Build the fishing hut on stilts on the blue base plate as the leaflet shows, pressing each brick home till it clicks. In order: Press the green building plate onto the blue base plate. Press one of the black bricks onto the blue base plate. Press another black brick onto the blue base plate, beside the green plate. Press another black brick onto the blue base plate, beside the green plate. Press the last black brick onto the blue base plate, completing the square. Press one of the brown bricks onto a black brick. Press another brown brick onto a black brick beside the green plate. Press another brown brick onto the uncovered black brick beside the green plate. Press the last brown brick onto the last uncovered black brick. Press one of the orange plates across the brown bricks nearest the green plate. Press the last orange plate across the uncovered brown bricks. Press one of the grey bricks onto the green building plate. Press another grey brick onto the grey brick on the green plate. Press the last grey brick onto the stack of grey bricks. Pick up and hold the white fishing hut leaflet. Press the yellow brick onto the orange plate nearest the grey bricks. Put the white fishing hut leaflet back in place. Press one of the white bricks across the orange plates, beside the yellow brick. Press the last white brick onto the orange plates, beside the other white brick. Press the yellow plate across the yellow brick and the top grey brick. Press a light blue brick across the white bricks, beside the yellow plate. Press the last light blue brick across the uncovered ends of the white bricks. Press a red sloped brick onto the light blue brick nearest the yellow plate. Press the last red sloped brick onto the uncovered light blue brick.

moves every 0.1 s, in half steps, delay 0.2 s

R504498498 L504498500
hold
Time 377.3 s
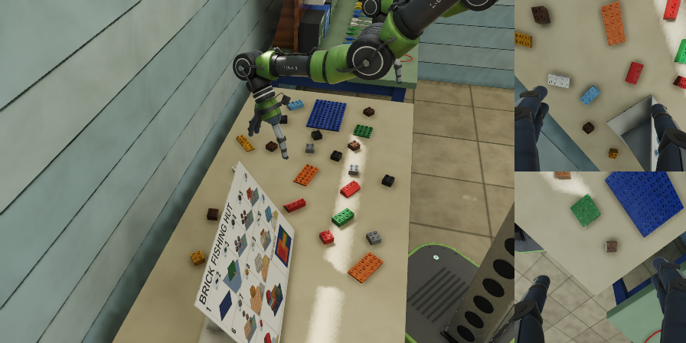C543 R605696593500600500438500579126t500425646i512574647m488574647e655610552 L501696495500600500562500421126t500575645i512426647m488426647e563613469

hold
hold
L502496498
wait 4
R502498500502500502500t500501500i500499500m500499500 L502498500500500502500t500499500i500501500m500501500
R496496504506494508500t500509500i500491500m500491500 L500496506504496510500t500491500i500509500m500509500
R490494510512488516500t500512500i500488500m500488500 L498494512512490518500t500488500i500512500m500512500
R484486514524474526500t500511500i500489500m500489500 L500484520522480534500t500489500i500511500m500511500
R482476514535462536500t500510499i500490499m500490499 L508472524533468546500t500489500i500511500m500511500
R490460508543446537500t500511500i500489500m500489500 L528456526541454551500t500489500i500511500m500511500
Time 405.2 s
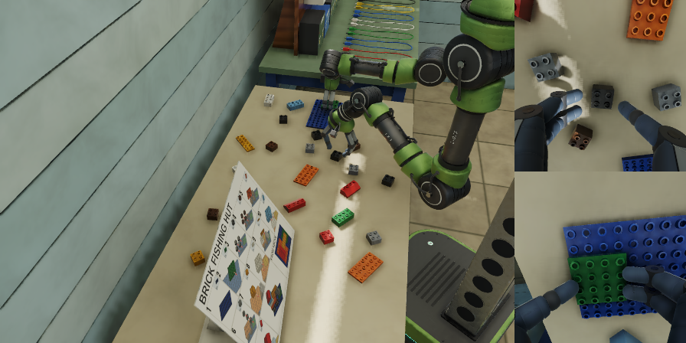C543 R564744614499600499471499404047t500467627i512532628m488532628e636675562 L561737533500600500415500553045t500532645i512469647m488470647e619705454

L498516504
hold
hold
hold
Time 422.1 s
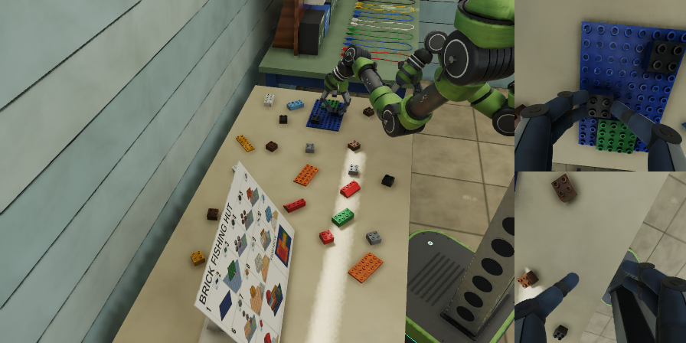C543 R622716571500600500598500522049t500466645i512533647m488533647e699705531 L567738597505600499405505530026t500521644i512478646m488478646e603689509

R500500498t500512498i500490499m500490499 L498504502
Rt500499500i500500501m500499500 L496504500
Rt500495501i500503501m500503501 L496502496
L498502494
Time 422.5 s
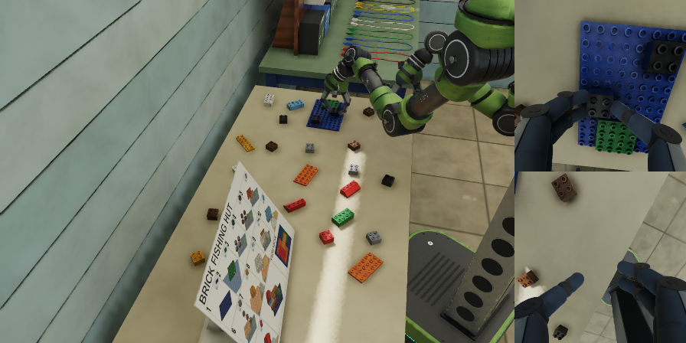C543 R622716571500600500598500522034t500475644i512526646m488527646e699705531 L567739598505600499405505529026t500521644i512478646m488478646e603688510

L500502492
L502502492
L502504494
L502506498
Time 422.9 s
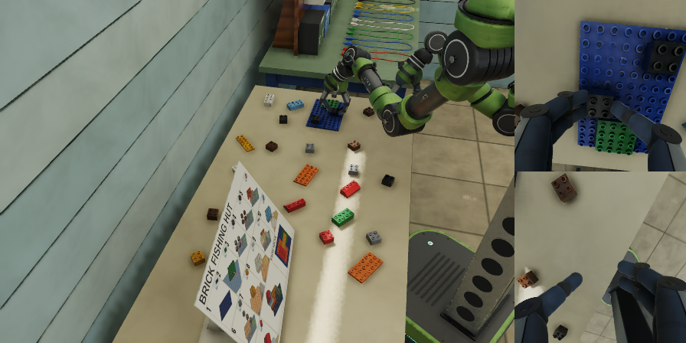C543 R622716571500600500598500522045t500468645i512531647m488531647e699705531 L567739597505600499405505530026t500521644i512478646m488478646e603689509

L502512500
L502520498
L502524498t500482493i500519493m500519493
L500522498
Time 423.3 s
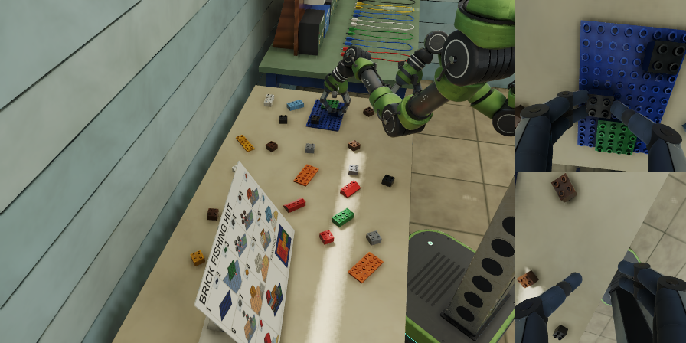C543 R622716571499600500598501522045t500468645i512531647m488531647e699705531 L567739597505600499405505529026t500521644i512478646m488478646e603689509

L500522498
Lt500480492i500517495m500517495
hold
hold
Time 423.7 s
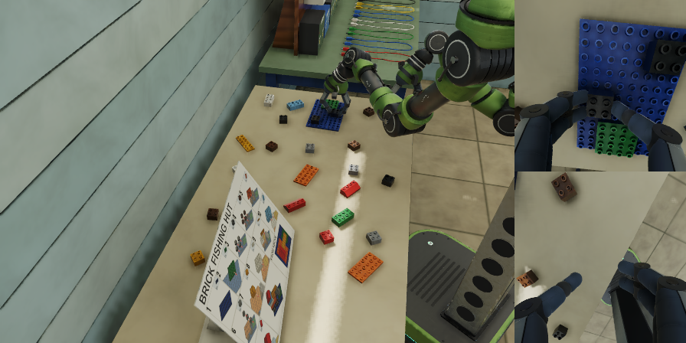C543 R622716570499600500598501522045t500468645i512531647m488531647e699705531 L567740597505600499405505530025t500520643i512478645m488478646e603688510

hold
hold
R498500502
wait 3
L502510498t500485495i500513496m500513496
L502502498t500495499i500505499m500505499
L502500498t500501500i500499500m500499500
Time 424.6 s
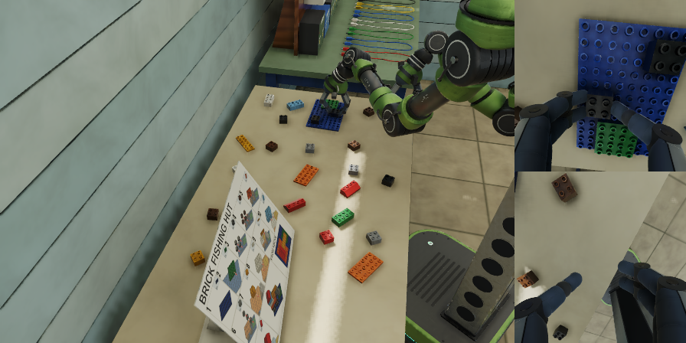C543 R621716571499600500598501522045t500468645i512531647m488531647e698705532 L567740597505600499405505530026t500520643i512477646m488477646e602688510

L502496498t500502500i500498500m500498500
R502498498 L502484496t500503500i500497500m500497500
L496468496t500504500i500497500m500496500
L466454492500496500500t500507501i500495500m500495500
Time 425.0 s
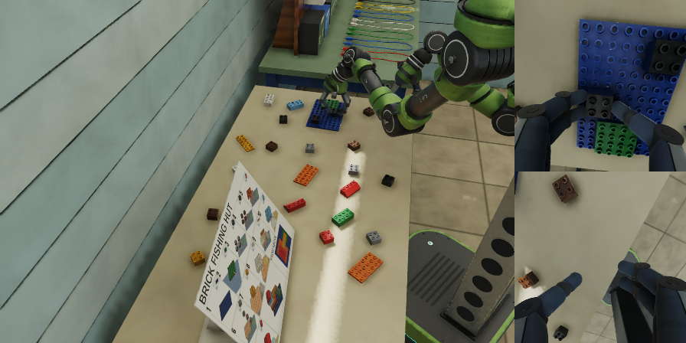C543 R621716571500600500598500522045t500468645i512531647m488531647e698705532 L567739597505600498405505529031t500523644i512475646m488475646e603689510

L430450489500492502500t500507501
L392462486500486502500i500497501
L372474484500482504500t500503501
L360486480500478504500t500502501m500499501
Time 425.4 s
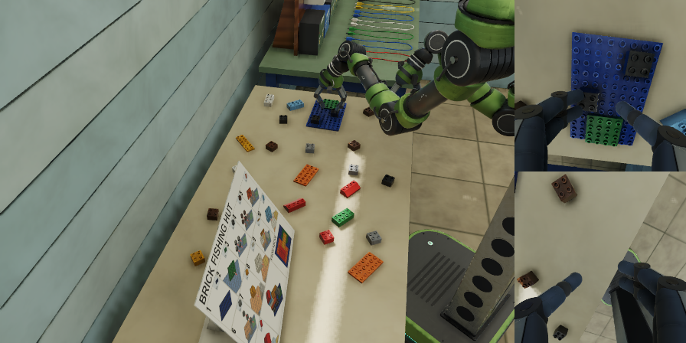C543 R622716571499600500598501522045t500468645i512531647m488531647e698705531 L556731596504600499403505525043t500530644i512470646m488470646e598687511

L358490480502478506500
L366496480502478506500
L378500482502482506500
L400510485500486504500
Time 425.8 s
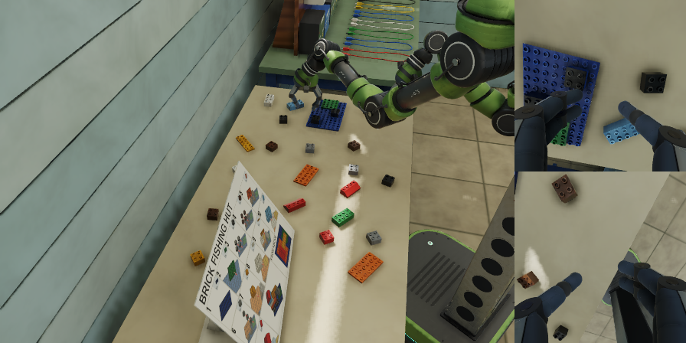C543 R621716571500600500598500522045t500468645i512531647m488531647e699705531 L531730593502600499401502512046t500532645i512469647m488469647e587681514

L426520489500490504500
L458526493
L482524494
L496516498
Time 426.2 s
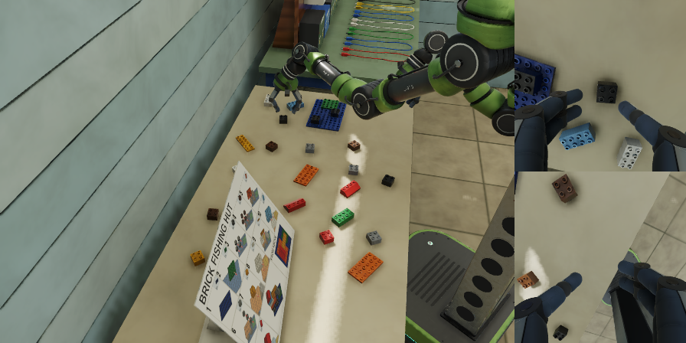C543 R621716571500600500598500522045t500468645i512531647m488531647e699705531 L516733591501600499400501505046t500532645i512470647m488469647e579675517

hold
hold
hold
L502512498
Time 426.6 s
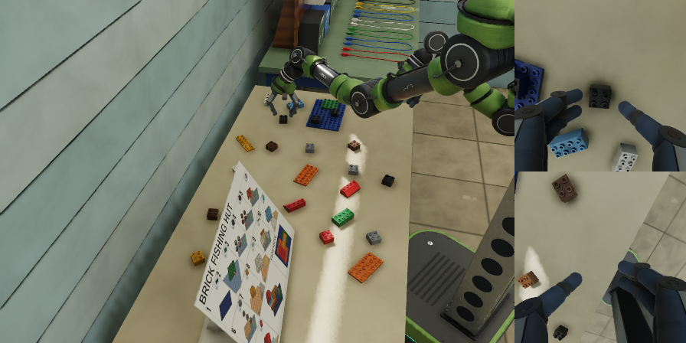C543 R621716571500600500598500522045t500468645i512531647m488531647e699705531 L515735591500600500400500505046t500532645i512470647m488469647e579674517

L504526498502498500500
L504530498
L502524500
L500514500
hold
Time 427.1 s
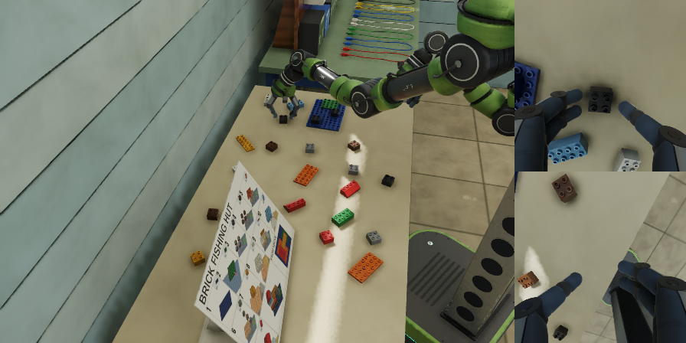C543 R621716571500600500598500522045t500468645i512531647m488531647e699705531 L516739591500600500400500504046t500532645i512470647m488469647e579674517

hold
hold
Lt500496500i500505500m500505500
Lt500488500i500512500m500512500
L502498498t500491500i500508500m500508500
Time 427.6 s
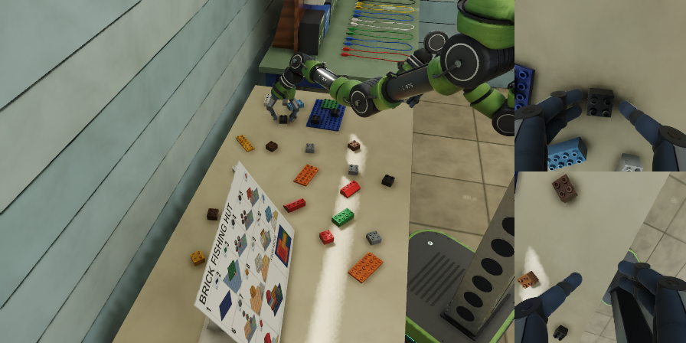C543 R621716571500600500598500522045t500468645i512531647m488531647e699705531 L516741591500600500400500504045t500532645i512470647m488469647e579674517

Lt500494499i500505499m500506499
Lt500487495i500511496m500511496
Lt500479491i500517494m500517494
L502496498i500517494m500517494
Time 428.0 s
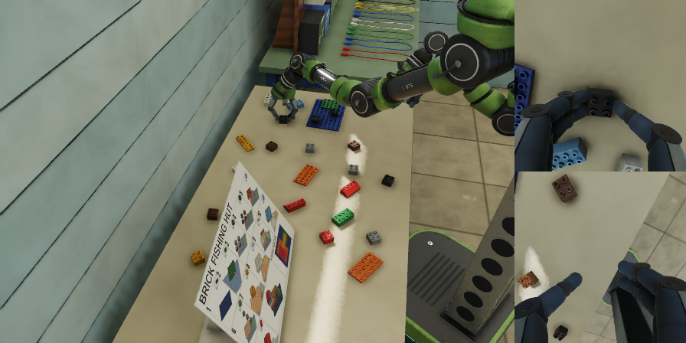C543 R621716571500600500598500522045t500468645i512531647m488531647e699705531 L516741591500600500400500504029t500523645i512478647m488477647e579674517

L502482498t500479492i500518494m500518494
L506468500500502500500t500480492
L534456510500506500500
L568454519498512498500
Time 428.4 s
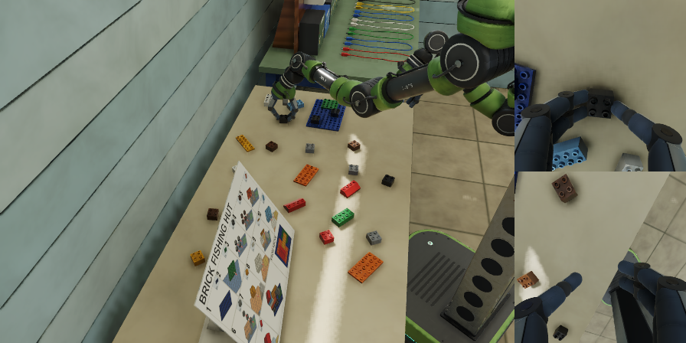C543 R621716571500600500598500522045t500468645i512531647m488531647e699705531 L516739591500600501400500504026t500521644i512479646m488478646e579674517

L604464531498520496500
L623476536498526494500
L627492536498530494500
L616502534500528494500
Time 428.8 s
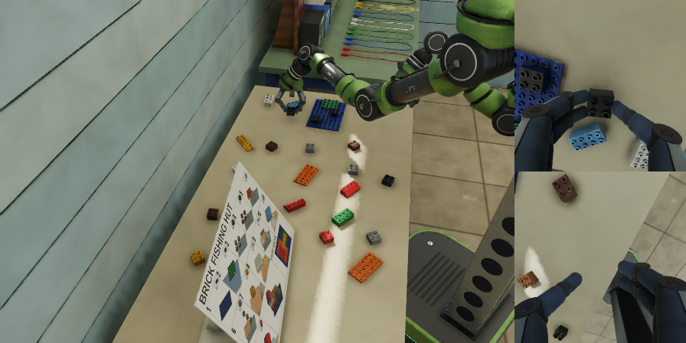C543 R621716571500600500598500522045t500468645i512531647m488531647e699705531 L528732595501600500401501513026t500521644i512479646m488478646e587679516

L594514527500522494500
L570522519500514496500
L540526509500508498500
L518526504
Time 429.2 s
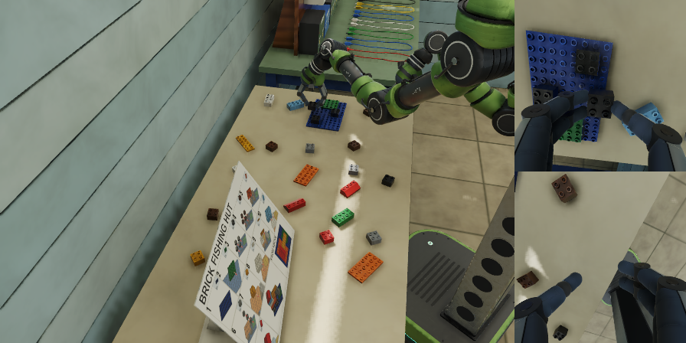C543 R621716571500600500598500522045t500468645i512531647m488531647e699705531 L548733601504600499404504528026t500521644i512479646m488478646e594681516

L504516500
hold
hold
hold
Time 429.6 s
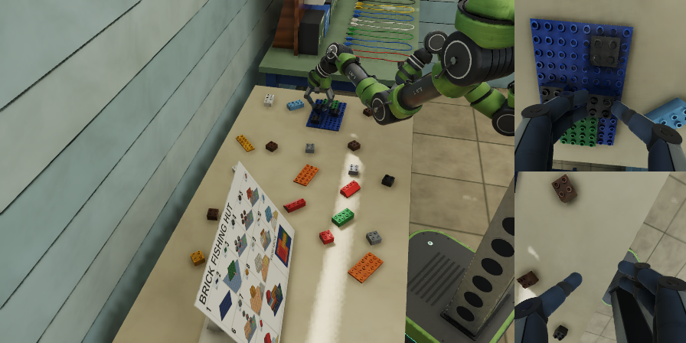C543 R621716571500600500598500522045t500468645i512531647m488531647e699705531 L552737602505600498405505531026t500521644i512479646m488478646e595682516

L502504498
L502508498502498502500
L502510500
L500506500
L498502498
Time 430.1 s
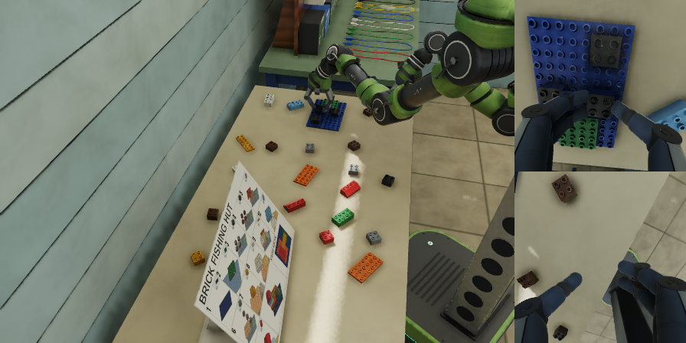C543 R621716571500600500598500522045t500468645i512531647m488531647e699705531 L552739602504600499405504530026t500521644i512479646m488478646e595682516

L498502496
L500502494
L502502494
L504502496
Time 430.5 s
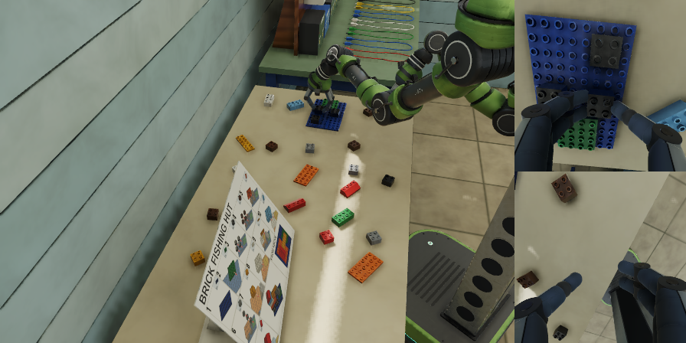C543 R621716571500600500598501522045t500468645i512531647m488531647e699705531 L552739602504600500405504530026t500521644i512479646m488478646e595682516

L506502498
L506502500
L504502502
L500504500
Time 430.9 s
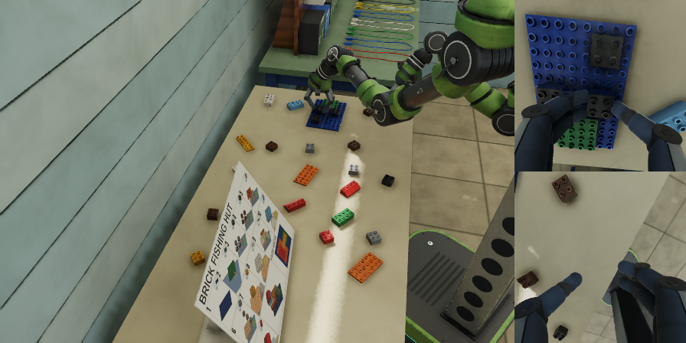C543 R621716571500600500598500522045t500468645i512531647m488531647e699705531 L552739602504600500405504530026t500521644i512479646m488478646e596682516

L500506498
L500512496
L500520496
L500524496
